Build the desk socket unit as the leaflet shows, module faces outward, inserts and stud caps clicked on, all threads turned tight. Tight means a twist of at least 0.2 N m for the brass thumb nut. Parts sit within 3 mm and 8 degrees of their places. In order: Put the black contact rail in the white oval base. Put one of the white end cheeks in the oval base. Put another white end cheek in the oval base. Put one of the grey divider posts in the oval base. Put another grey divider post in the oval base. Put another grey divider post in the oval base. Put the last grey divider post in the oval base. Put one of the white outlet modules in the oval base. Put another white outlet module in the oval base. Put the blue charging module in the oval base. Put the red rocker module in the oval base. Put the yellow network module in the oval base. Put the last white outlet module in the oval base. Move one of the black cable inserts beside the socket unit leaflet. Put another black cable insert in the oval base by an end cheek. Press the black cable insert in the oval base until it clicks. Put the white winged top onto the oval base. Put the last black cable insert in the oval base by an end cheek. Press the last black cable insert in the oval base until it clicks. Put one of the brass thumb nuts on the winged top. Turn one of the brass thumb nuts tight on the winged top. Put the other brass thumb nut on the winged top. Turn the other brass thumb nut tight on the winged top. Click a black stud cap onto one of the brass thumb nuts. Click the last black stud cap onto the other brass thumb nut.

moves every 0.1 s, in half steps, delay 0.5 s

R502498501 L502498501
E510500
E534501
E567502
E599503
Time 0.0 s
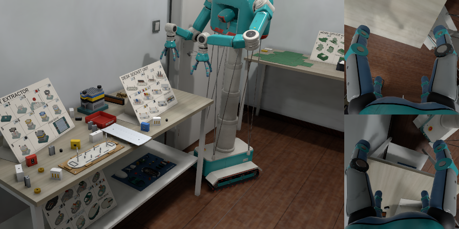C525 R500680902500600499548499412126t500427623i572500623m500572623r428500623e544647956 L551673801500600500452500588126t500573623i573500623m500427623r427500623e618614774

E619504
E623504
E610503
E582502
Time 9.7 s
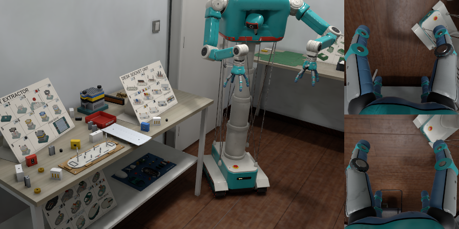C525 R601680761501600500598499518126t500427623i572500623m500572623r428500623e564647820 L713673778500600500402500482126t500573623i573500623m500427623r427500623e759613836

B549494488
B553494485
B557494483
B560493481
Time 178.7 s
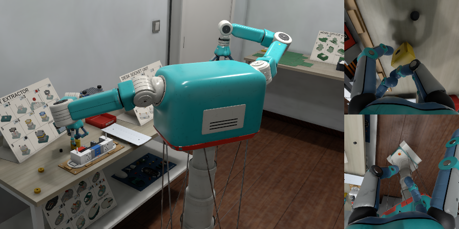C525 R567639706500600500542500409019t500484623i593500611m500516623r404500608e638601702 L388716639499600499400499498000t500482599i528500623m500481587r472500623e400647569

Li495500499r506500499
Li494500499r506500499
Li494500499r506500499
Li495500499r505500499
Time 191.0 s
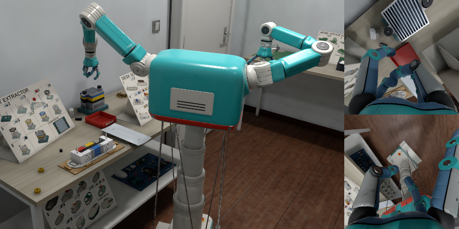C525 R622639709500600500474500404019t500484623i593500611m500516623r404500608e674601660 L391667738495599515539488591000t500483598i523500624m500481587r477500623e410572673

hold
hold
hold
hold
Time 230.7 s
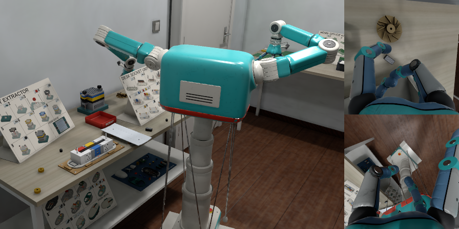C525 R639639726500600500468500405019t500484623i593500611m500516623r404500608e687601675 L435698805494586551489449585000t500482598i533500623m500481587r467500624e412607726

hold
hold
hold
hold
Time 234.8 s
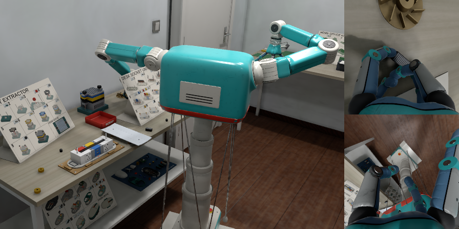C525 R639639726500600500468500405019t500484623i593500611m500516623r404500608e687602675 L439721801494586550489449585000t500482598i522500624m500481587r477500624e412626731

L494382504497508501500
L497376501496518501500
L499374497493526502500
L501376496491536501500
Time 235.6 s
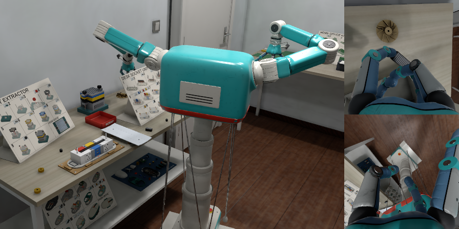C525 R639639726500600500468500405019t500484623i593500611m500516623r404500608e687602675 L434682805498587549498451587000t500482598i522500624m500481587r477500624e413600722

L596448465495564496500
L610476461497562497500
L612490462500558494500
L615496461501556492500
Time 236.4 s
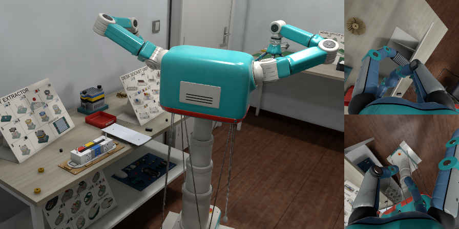C525 R639639726500600500468500405019t500484623i593500611m500516623r404500608e687602675 L459647795532591527565458563000t500482598i522500624m500481587r477500624e414590714

L515496493501508498500
hold
hold
hold
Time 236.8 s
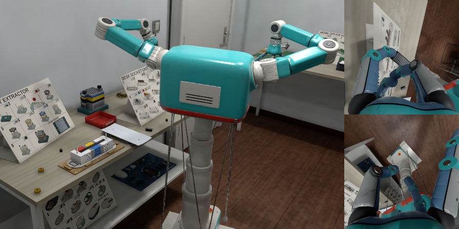C525 R639639726500600500468500405019t500484623i593500611m500516623r404500608e687602675 L482647787544589513582454535000t500482598i522500624m500481587r477500624e414596721

hold
Rt500502500i501500499m500500501r503500502
Rt500510500i486500510m500498501r515500512
Rt500527494i460500519m500501505r546500522
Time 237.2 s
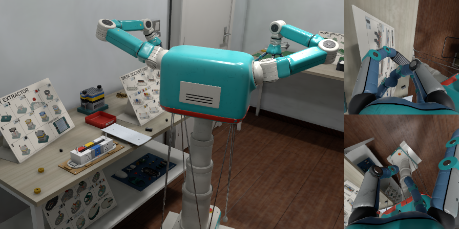C525 R639639726500600500468500405019t500484623i593500611m500516623r404500608e687602675 L486647785547588510583453529000t500483598i522500624m500481587r477500624e414598725

Rt500534489i440500519m500503507r564500521
Rt500528489i440500510m500502505r560500513
Ri458500502r535500502
Rm500498500
Ri494500499r509500498
Rt500500499i490500493m500486492r508500494
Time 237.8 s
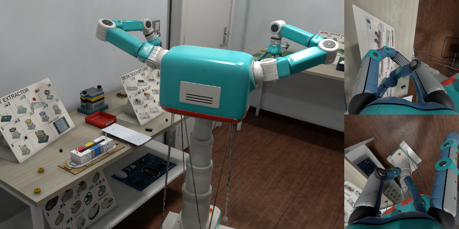C525 R639639726500600500468500405008t500495623i580500621m500516625r417500619e687602675 L486647785547588510583453529000t500482598i522500624m500481587r477500624e414598725

Rt500491505i494500481m500491481r506500482
Rt500485507i499500467m500495467r502500466
Rt500485507i504500467m500500465r494500467
Rt500487506i508500479m500496474r491500479
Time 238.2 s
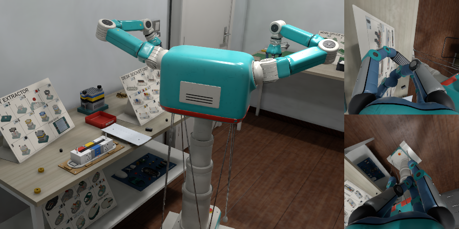C525 R639639726500600500468500405000t500518615i523500631m500523631r476500632e687602675 L486647785547588510583453529000t500482598i522500624m500481587r477500624e414598725

Rt500493502m500502487
Rt500496501i504500497r496500498
Rt500498501m500502497r498500497
Rt500510493i497500501r503500501
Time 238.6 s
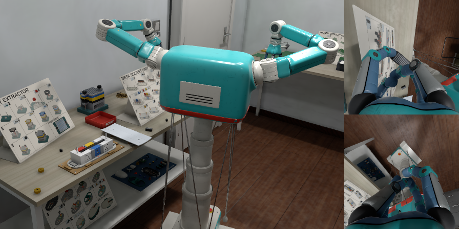C525 R639639726500600500468500405000t500514616i511500613m500521620r491500614e687602675 L486647785547588510583453529000t500482598i522500624m500481587r477500624e414598725

Rt500511492i497500501r503500501
Rt500509493r503500501
Rt500505495i498500501r501500502
Rt500504495
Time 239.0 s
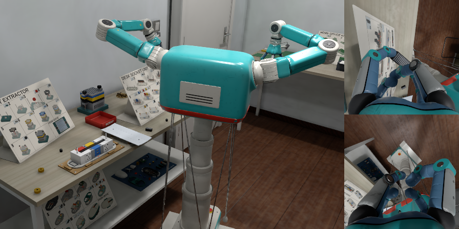C525 R639639726500600500468500405005t500501622i518500592m500519593r482500593e687602675 L486647785547588510583453529000t500482598i522500624m500481587r477500624e414598725

Rt500504496i499500502
Rt500503496i500500502r500500502
Rt500503496i500500502
Rt500502496i501500502r500500502
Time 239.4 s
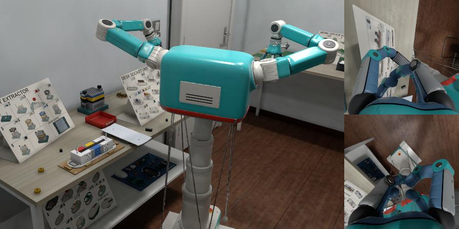C525 R639639726500600500468500405000t500510615i516500592m500519591r484500594e687602675 L486647785547588510583453529000t500483598i522500624m500481587r477500624e414598725

Rt500502496i501500502r499500502
Rt500502496i501500502r499500502
Rt500502496i500500502r499500502
Rt500502496i500500502r499500502
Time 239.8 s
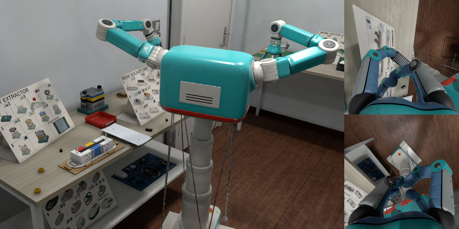C525 R639639726500600500468500405000t500515610i515500594m500520591r484500596e687602675 L486647785547588510583453529000t500482598i522500624m500481587r477500624e414598725

Rt500502496i500500502 B498500502
Rt500502495i501500502r499500502 B491500509
Rt500502495i501500502 B482500521
Rt500502494i501500502r499500502 B472500533
R496494492t500503494i501500502 B462500545
Rt500503493i501500502r499500502 L496496494 B453500556
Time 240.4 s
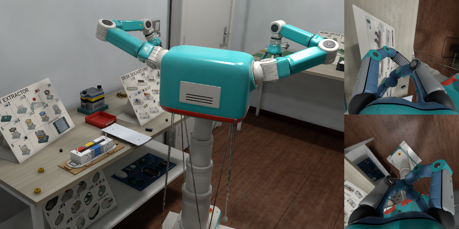C525 R639639726500600500468500405000t500518603i516500598m500520590r483500600e687602675 L486647785547588510583453529000t500482598i522500624m500481587r477500624e414598725

R498498499t500503493i501500502 B446500567
Rt500503492i501500502r499500502 B441501577
R498498499t500504493i501500502 L499498497 B436500587
Rt500503495i501500502r499500502 B433500595
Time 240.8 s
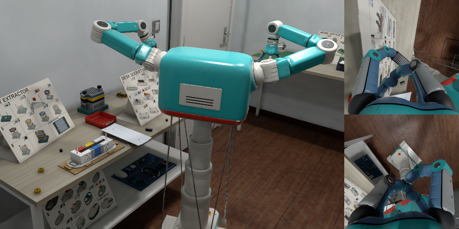C525 R633639722500600500473500404000t500518601i517500600m500519589r482500601e685602674 L477647772546588513581453534000t500483598i522500624m500481587r477500624e410598711

Ri501500502 L499496497500498500500 B432500601
Ri501500502r499500502 L500496497 B433501601
Ri501500502r499500502 B436501601
Rt500504493i501500502 B440501600
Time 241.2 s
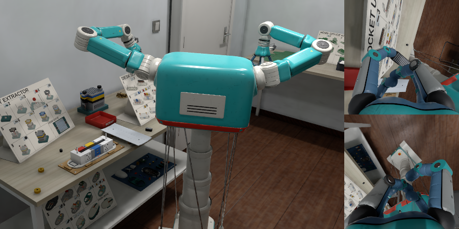C525 R618639711500600500488500401000t500518600i518500603m500519588r481500603e678602672 L457647737544588520575453546000t500482598i522500624m500481587r477500624e400598669

Ri501500502r499500502 B446501594
Rt500503496i501500502r499500502 B452502586
Ri501500502 B460502577
Ri501500502r499500502 L501498504 B469502566
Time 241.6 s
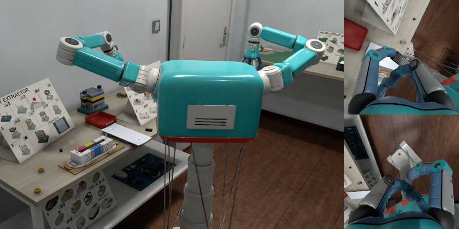C525 R602638696500600500508500400000t500518600i519500605m500519588r480500606e668602669 L438647688538588528564453561000t500482598i522500624m500481587r477500624e397598611

Rt500503495i501500502 B479503553
Rt500503494i501500502r499500502 L499500506 B489503537
R502500503t500503493i501500502r499500502 L501500504 B499504528
Ri501500502r499500502 B507504527
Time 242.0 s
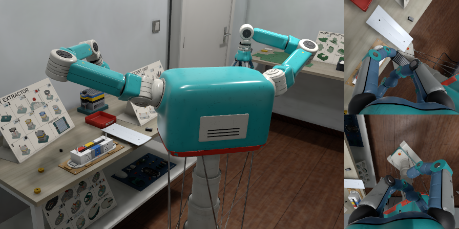C525 R589638683500600500525500403000t500518600i521500608m500519588r479500608e659602668 L429646648533588535552452571000t500482598i522500624m500481587r477500624e403598562

Ri502500502r499500502 B514504531
Rt500503496i502500502r498500502 L498498501500502500500 B521505536
Ri502500502 B528506542
Rr498500502 B532506546
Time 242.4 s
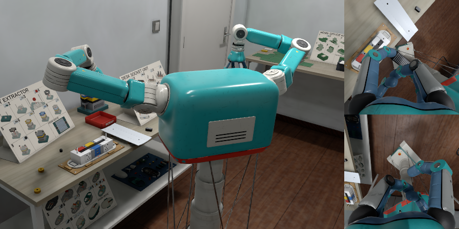C525 R580638681500600500535500406000t500518600i522500610m500520589r478500610e651602672 L425646629529588538545452576000t500482598i522500624m500481587r477500624e408598538

Rt500503495i502500502 B534507552
Rt500503494 B535508553
R499496498t500503493i502500502r498500502 B535510550
B532512545
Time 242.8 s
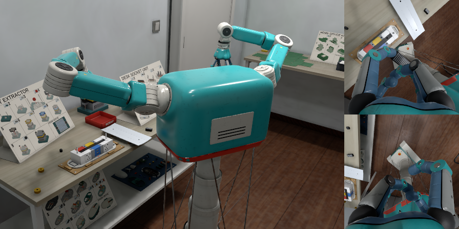C525 R562639692500600500549500413000t500518600i524500612m500519588r476500613e635602691 L415646618523588542534452581000t500483598i522500624m500481587r477500624e412598526

Ri502500502 B527513538
Rt500503496r498500502 B522515526
Ri502500502 B515517511
R504498500 L502498502 B507518497
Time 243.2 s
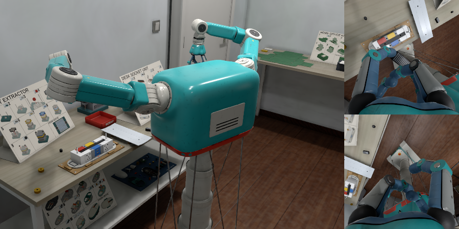C525 R531639708500600500566500425000t500518600i526500615m500520589r474500614e604602720 L403646605514588545517453586000t500482598i522500624m500481587r477500624e418598514

R506498498t500503495i502500501r498500501 L504496500
Rt500503494i502500501r498500501
Rt500503493i502500501r498500501 L504496496
Rt500503494i502500501r498500501
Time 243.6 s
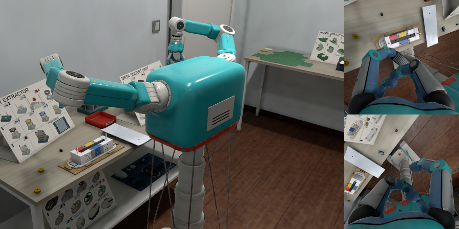C525 R505639716500600500577500436000t500518600i528500617m500519588r472500616e573602741 L395647594507588547502453588000t500483598i522500624m500481587r477500624e426598506

Rt500503496i502500501r499500501
Ri501500501r499500501
Ri501500501r499500501
Ri501500501r499500501
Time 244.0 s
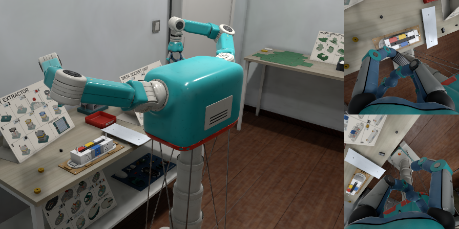C525 R507639717500600500576500435000t500518600i530500618m500519589r470500618e572602742 L394646597508588547504453588000t500482598i522500624m500481587r477500624e423598508

Ri501500501r499500501
Ri502500501r499500501
Rt500503494r498500501 L502512498502504500500 B500500500
Rt500503493i502500501r498500501 L502540496504510502500
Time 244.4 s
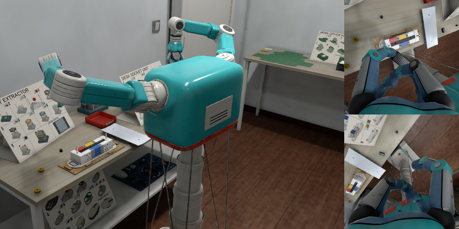C525 R507639717500600500576500435000t500518601i532500619m500519589r468500619e572602742 L394647597508588547504453588000t500482598i522500624m500481587r477500624e423598508

Rt500503492r498500501 L500574496508518504500
Rt500504491i501500501 L504602496512526503500
Rt500504490i501500501r498500501 L504618496514530505500
Ri501500501 L500624496514530505500
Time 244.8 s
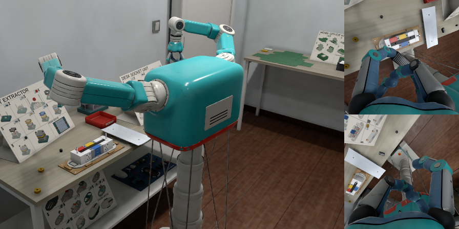C525 R506639717500600500576500435000t500518601i534500620m500520589r467500620e572602742 L394647597508588547504452588000t500482598i522500624m500481587r477500624e423598508

Rt500504492i502500501 L500624498514530505500
Ri502500501r498500501 L502624498514530505500
Rt500504492 L502622496512528505500
Rt500504491 L502622496512528505500
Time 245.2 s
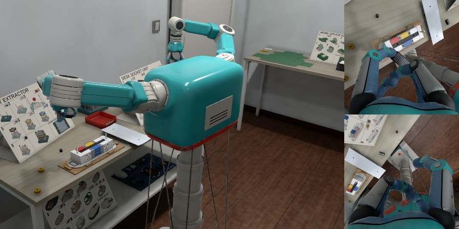C525 R506639717500600500576500435000t500518599i535500621m500519588r465500621e572602742 L394665597514585551519447583000t500482598i522500624m500481587r477500624e422601508

Rr499500501 L502608498510524503500
L502582500506512502500
L502550500502504502500e495532512
L502520498
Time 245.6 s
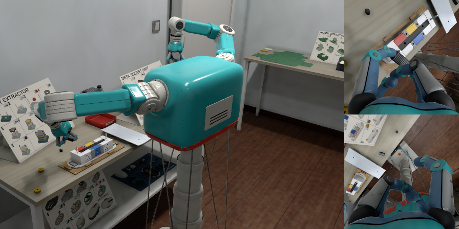C525 R506639717500600500576500435000t500518599i537500623m500519587r463500622e572602742 L395693597524579556538439570000t500483598i522500624m500481587r477500624e416616511

Rt500504492
hold
Rt500504491 L500498500
L498498500500500502500
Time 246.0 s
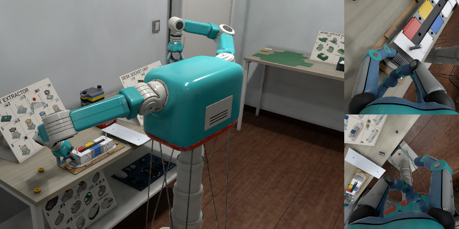C525 R506639716500600500576500435000t500518599i538500623m500519587r462500623e572602742 L395714597530576557548436560000t500482598i522500624m500481587r477500624e413634514

L496498498502500502500
L498502498502498502500
L504512504
Rt500505492 L506516508
L502514504
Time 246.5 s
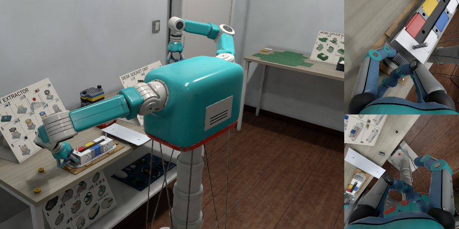C525 R506639716500600500576500435000t500518599i538500623m500519587r462500623e572602742 L395715597530576557548436560000t500482598i522500624m500481587r477500624e412636515

Rt500505491 L502508498
L503502490
L503498488498500502500
L502498494494500502500
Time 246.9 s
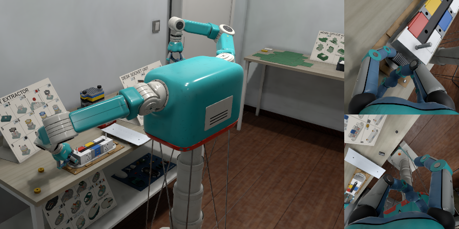C525 R506639716500600500576500435000t500518598i538500623m500519587r462500623e572602742 L395717597529576558548436560000t500482598i522500624m500481587r477500624e412637515

Rt500504492 L502498498488502501500
L500498502484500499500
L500500504480500501500
Rt500504491 L500500504478500501500
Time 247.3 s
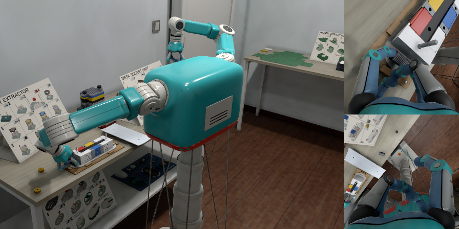C525 R506639716500600500576500435000t500518599i538500623m500519587r462500623e572602742 L395719596529576558548436560000t500482598i522500624m500481587r477500624e413638515

L500498502482500501500
L500500502
L500500502
hold
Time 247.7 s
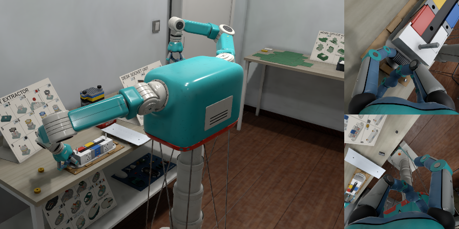C525 R506639717500600500576500435000t500518599i538500623m500519587r462500623e572602742 L395720596528581551549442566000t500483598i522500624m500481587r477500624e411636517

Rt500504492
hold
Rt500504491 Li499500500r502500499
L502500500500500500500i511500500r488500500
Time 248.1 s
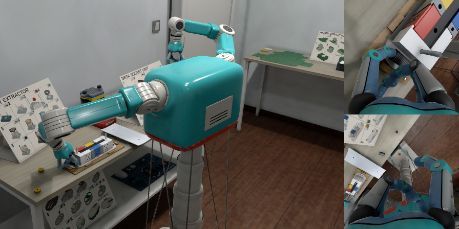C525 R506639717500600500576500435000t500518598i538500623m500519587r462500623e572602742 L395720597528586542549450571000t500482598i522500624m500481587r477500624e409635520

Li510500499r490500499
Li509500498r489500499
L500496500i507500500r495500500
Rt500505492 Li503500500r499500500
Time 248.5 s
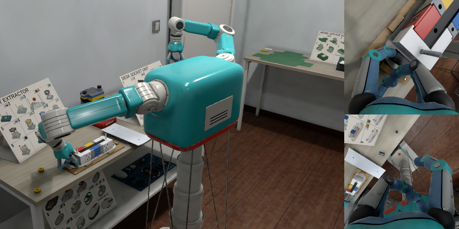C525 R507639716500600500576500435000t500518599i538500623m500519587r462500623e572602742 L395720597528586542549450571000t500483598i522500624m500481587r477500624e409635520

Li501500501
Rt500505491
hold
Rt500504491
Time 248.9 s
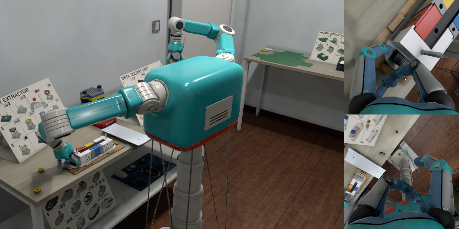C525 R506639717500600500576500435000t500517598i538500623m500519587r462500623e572602742 L395720597528587542549450571000t500482598i531500622m500481587r467500623e409635520

hold
Rt500504492
hold
hold
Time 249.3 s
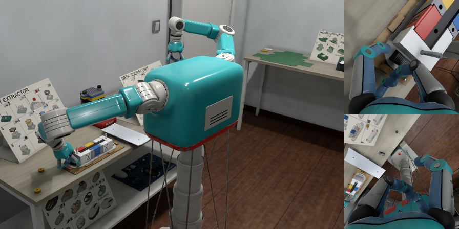C525 R506639717500600500576500435000t500518599i538500623m500520587r462500623e572602742 L395720597528586542549450571000t500482598i533500623m500481587r466500623e409635520

Rt500504491 L502484500
L504470498
L513474489
L525488483
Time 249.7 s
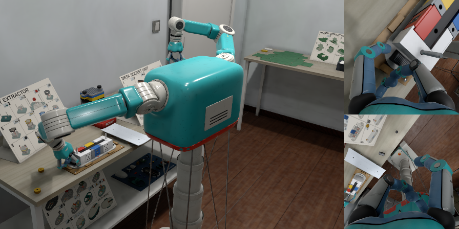C525 R506639717500600500576500435000t500518599i538500623m500519587r462500623e572602742 L395720597528586542549450571000t500482598i533500623m500481587r466500623e409635520

L531496478
Rt500505492 L531496478
L519500485
Rt500504491 L508504494
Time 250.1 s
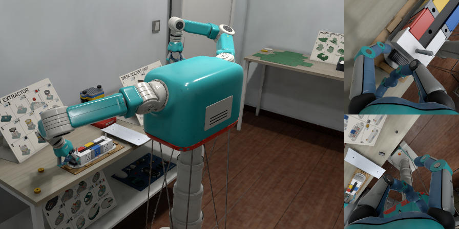C525 R506639717500600500576500435000t500518598i538500623m500519587r462500623e572602742 L395717597528587542549450571000t500482598i533500623m500481587r466500623e409633520

Rt500504491 L502506500
L500506500
L500506500
L502510498i501500500
